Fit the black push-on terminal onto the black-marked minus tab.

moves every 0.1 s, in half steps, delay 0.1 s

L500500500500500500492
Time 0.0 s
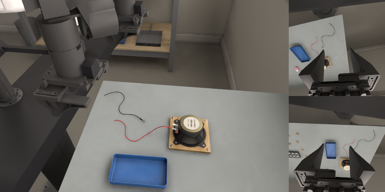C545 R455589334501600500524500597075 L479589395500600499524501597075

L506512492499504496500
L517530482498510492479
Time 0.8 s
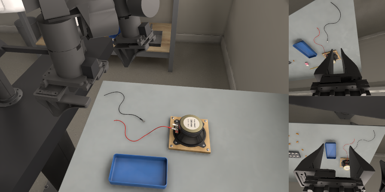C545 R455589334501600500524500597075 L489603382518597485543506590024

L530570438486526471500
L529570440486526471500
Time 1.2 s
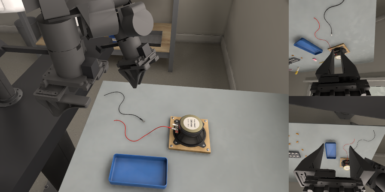C545 R455589334501600500524500597075 L496616368534588468560506580019

L511584455488522475500
L503584470491516480500
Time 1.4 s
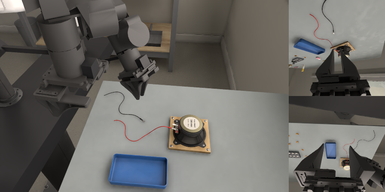C545 R455589334501600500524500597075 L497624363539583461566504575019

L499574484496510487500
L496562493499508492500
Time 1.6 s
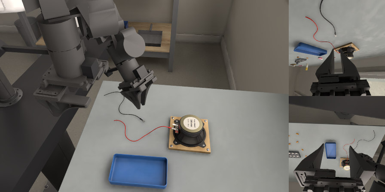C545 R455589334501600500524500597075 L498630360542580457569503573019

L494544502501504496500
L496532506
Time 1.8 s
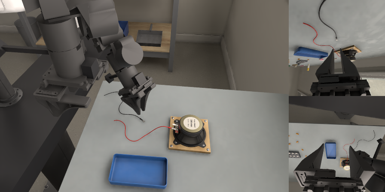C545 R455589334501600500524500597075 L498633360543579456570502572019

L496522506
hold
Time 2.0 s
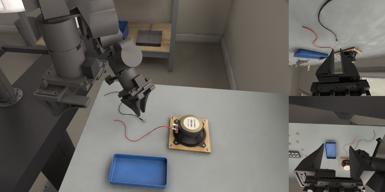C545 R455589334501600500524500597075 L497635360543578455570502572019

hold
L497514503
L499528504502502499500
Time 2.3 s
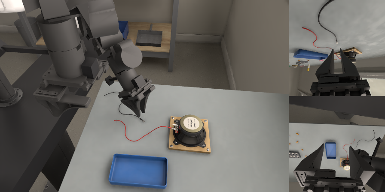C545 R455589334501600500524500597075 L497635360543578455570502572019

L504540505502504499500
L501542504
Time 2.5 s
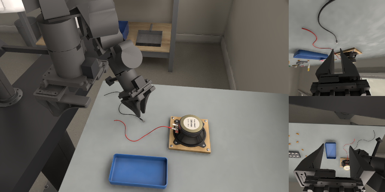C545 R455589334501600500524500597075 L498637360543578455570502571019

L501534504
L501528504
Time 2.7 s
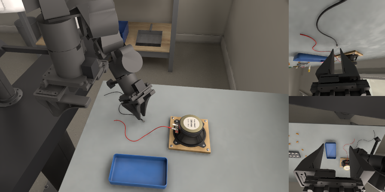C545 R455589334501600500524500597075 L498640360543578455571502571019

L499524504
hold
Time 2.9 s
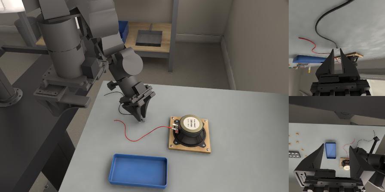C545 R455589334501600500524500597075 L498641360543578455571502571018

hold
L498516507503502501482
hold
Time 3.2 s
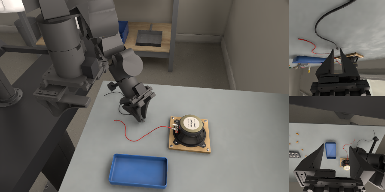C545 R455589334501600500524500597075 L498641360543578455571502571018

hold
hold
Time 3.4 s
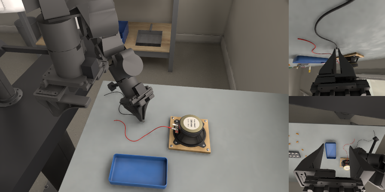C545 R455589334501600500524500597075 L498641360543578454571502570003

L498512507503500501500
L504488501500500500500
L510462493497498499500
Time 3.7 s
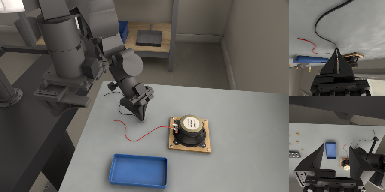C545 R455589334501600500524500597075 L498641360543578454571502570003

L511454488501490504500
L515452482502478508500
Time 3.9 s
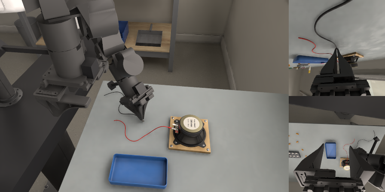C545 R455589334501600500524500597075 L498639360542580457570502572003

L523456480502466508500
L525462479505462509500
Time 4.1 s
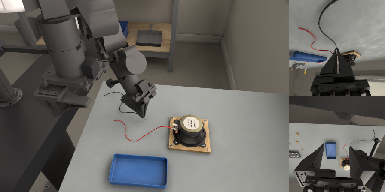C545 R455589334501600500524500597075 L499636359543581461564503576003

L519478481506462513500
L517494488509462516500
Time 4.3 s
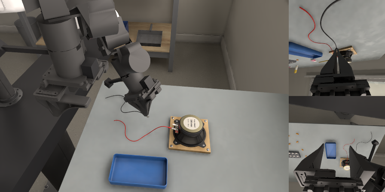C545 R455589334501600500524500597075 L503631356546583468552504586003

L517502494509460516500
L521502493509460516500
